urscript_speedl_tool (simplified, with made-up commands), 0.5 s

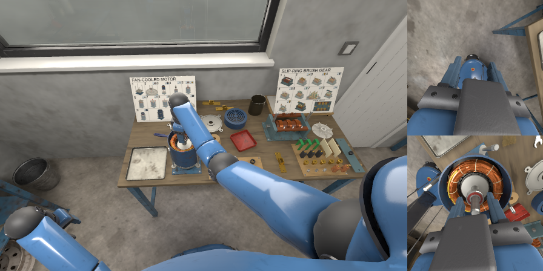R -99 700 528, 0 100 0, 24 0 97, 50. L -498 729 124, -14 98 10, 58 0 81, 58. Base. Head -13 53. Camera 953, 0 80 60, 100 0 0

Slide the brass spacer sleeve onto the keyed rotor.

right: speedl(in_tool([-0.127, 0.018, -0.023, 0.06, -0.06, 0.33]), a=5)
right: rq_move(131)
left: speedl(in_tool([0.000, 0.000, 0.000, 0.00, 0.00, 0.00]), a=5)
left: rq_move(99)
set_base([0.000, 0.000, 0.000])
set_head([0.00, 0.00])
